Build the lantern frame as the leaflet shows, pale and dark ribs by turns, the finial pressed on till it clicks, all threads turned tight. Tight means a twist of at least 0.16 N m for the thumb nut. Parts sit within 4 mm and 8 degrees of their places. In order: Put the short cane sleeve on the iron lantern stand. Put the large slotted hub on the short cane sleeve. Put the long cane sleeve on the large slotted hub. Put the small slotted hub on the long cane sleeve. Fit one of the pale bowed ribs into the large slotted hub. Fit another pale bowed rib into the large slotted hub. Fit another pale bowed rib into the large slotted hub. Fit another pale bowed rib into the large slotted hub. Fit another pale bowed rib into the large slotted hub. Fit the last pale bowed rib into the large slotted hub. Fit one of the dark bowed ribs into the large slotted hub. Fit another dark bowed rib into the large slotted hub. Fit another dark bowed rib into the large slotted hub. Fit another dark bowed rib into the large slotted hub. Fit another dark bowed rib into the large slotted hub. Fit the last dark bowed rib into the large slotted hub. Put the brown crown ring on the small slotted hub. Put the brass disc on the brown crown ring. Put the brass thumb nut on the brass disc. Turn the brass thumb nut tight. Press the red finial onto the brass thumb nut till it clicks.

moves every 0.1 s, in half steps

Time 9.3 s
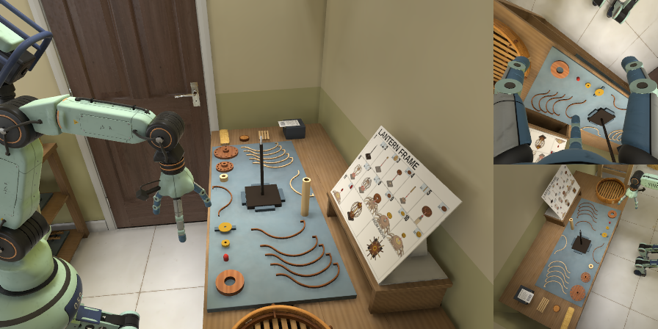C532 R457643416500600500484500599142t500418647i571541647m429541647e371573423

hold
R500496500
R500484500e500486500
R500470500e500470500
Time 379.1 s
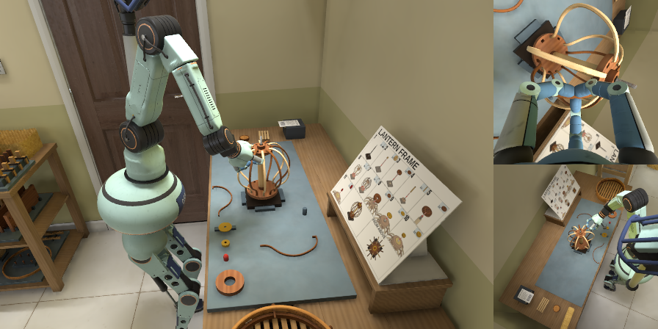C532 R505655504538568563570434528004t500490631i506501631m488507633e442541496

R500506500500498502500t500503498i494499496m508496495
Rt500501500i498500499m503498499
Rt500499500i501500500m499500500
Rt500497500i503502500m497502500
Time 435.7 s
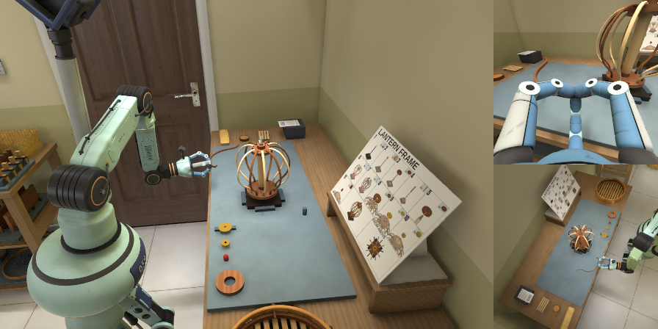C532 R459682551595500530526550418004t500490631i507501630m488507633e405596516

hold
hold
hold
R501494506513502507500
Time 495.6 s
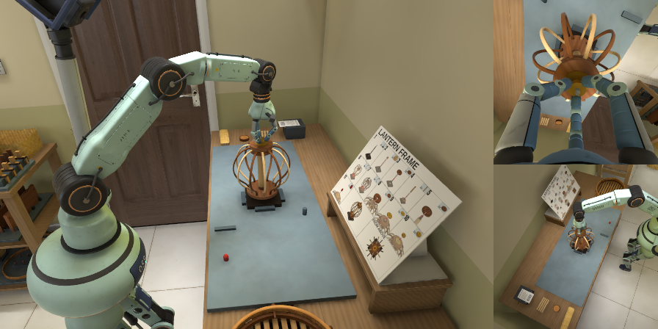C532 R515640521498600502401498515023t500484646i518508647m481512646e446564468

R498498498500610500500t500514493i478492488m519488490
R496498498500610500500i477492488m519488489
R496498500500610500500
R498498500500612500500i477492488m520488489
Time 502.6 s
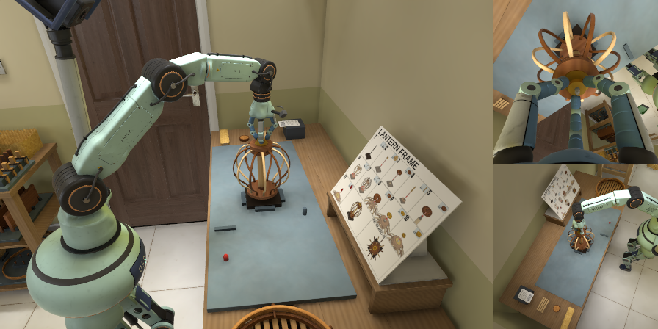C532 R515640522498600501408498462028t500480646i519511647m479512647e447566469

Rt500504501i501500500
Rt500504500
Rt500504500
Rt500503498i494497497m505497498
Rt500506496i489494495m510494496
Ri489494495
Rt500508496i488494495m510494496
Rt500509496i487493494m512494495
Rt500510496i486493494m513493494
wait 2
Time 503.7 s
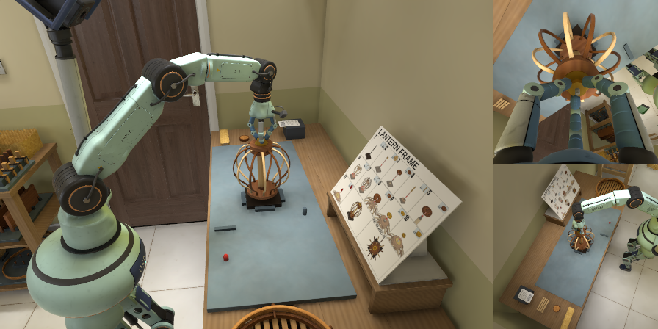C532 R515640522498600501408498462023t500484646i518509646m480511646e447566469

R498498498500544500500
R498498498500590500500
R498500496500608500500t500510495i485493493m514492494
R498500496500610500500t500512494i482493491m515490492
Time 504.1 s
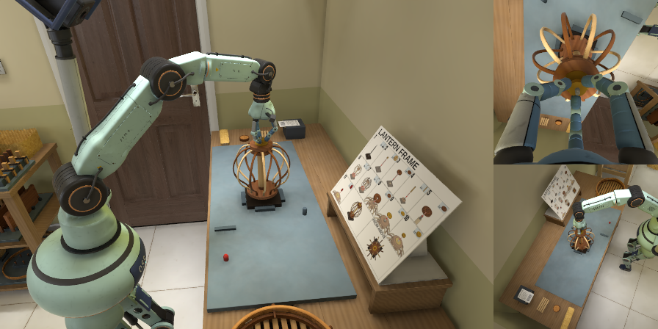C532 R514640521499600502403498525023t500484646i518508646m481511646e446565468

R498500498500610500500t500514493i480492490m517489491
R498500498500610500500i480492489m518489490
R496498498500608500500
R496498500500610500500
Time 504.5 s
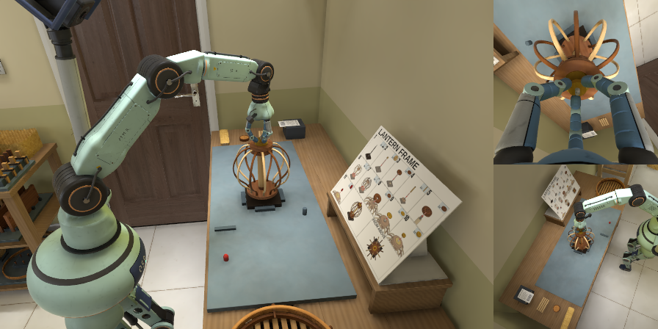C532 R514640520500600502452498588023t500484646i518508646m481511646e445563468

R496500500502610500500
R496500500502610500500
R498498502500608500500
R498498502500610502500m517488490
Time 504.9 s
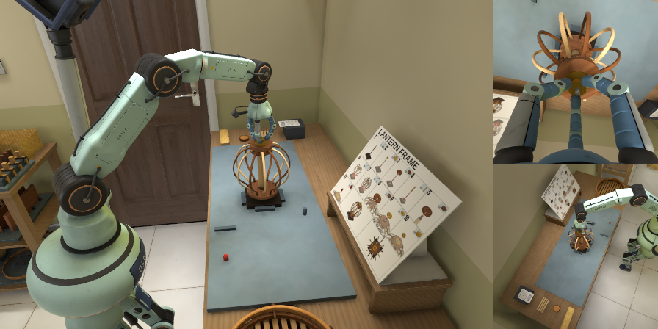C532 R513640521502600501531498595023t500484646i518508646m481511646e444562467

R498500502500610500500
R498500502500612500500
R498500502502610500500i479493489
R500500502502610500500
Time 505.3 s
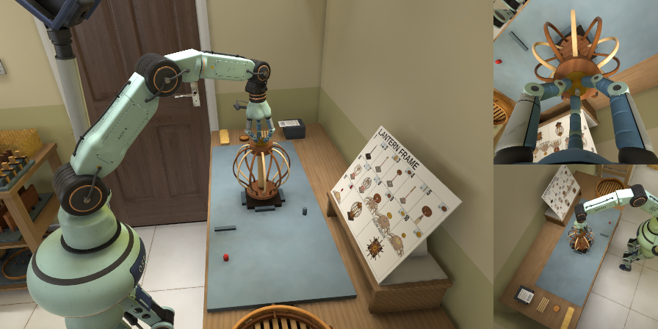C532 R513640521502600500586498551022t500484646i518508646m480511646e443562468

R500498502500610500500
R502498502500610500500
R502500502500612500500
R502500502500612500500
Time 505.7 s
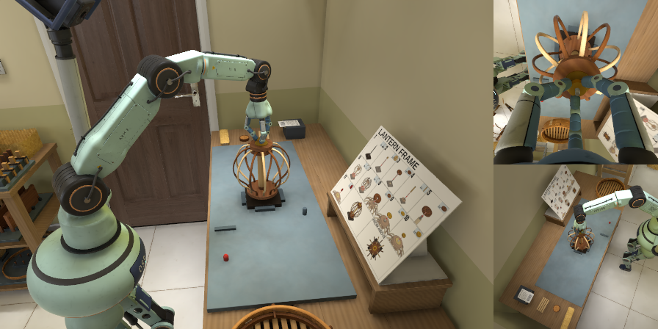C532 R513640522502600498596498471022t500484646i518508646m480510646e444564469

R504498502500610500500
R502498500500610500500
R504500500502610500500
R504500500502610500500
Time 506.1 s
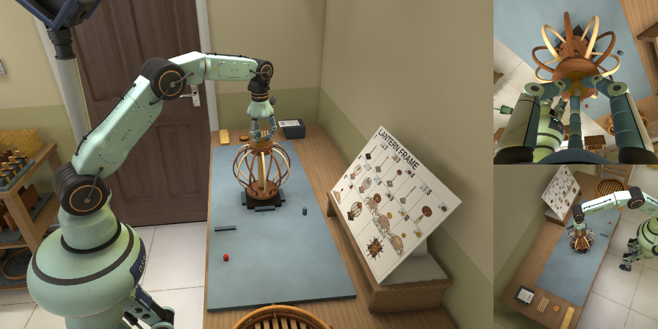C532 R514640522500600498534499406022t500484646i517509646m480510646e446565470

R502498498500610500500
R502498498500610500500
R502500498500608500500
R502500498500602500500
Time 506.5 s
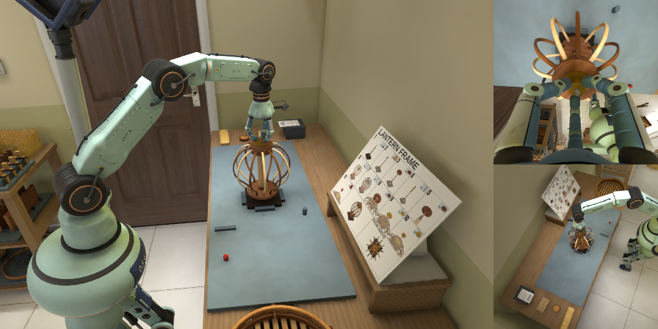C532 R514640522498600499455499411023t500484646i517509646m480510646e446566470

R500498498500566500500
hold
Rt500511495i483494492m516491492
R498498500500500500500t500513494i481493491m518490491
Rt500514493i480492490m519489490
Rt500511495i485494493m514492493
Rt500504499i495498498m505497498
Rt500499500i501501500m499500500
Rt500497500i503502500m497501500
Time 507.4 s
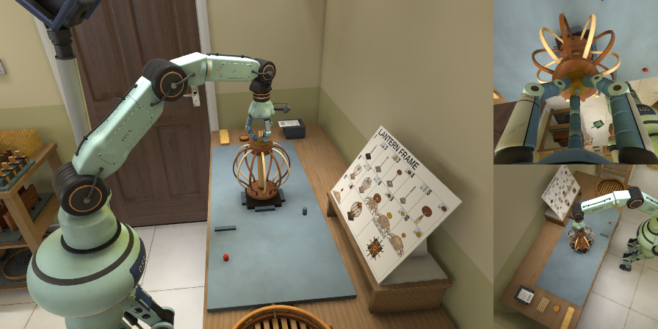C532 R514640522498600500438499421025t500483646i519509646m479510646e447566470

R500500500t500495500i504503500m496502500
Rt500492500i504503500m495504500
Rt500493500i502503500m498503501
Rm501501501
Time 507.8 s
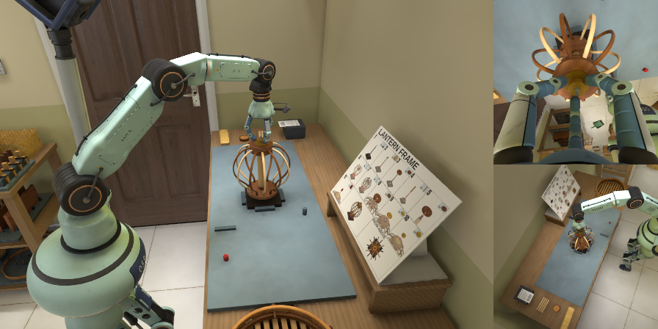C532 R514640522498600500438499421037t500475646i523512646m475514646e447566470

R500500500500492500500
R498500502500454500500
R496500502500414500500
R496500502500394500500
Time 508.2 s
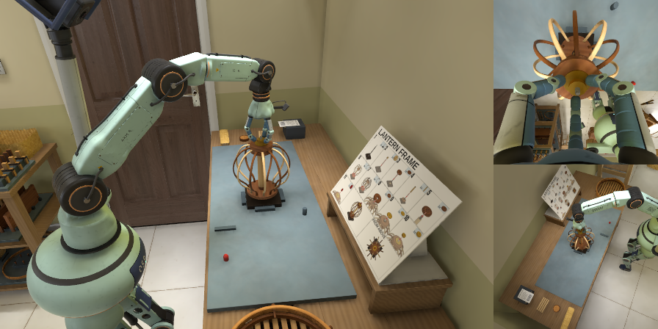C532 R514640522498600499468499405037t500473646i523513646m477513647e446566470

R498500500500392500500
R498500500500392500500
R496500500500392500500
R496500498500390500500
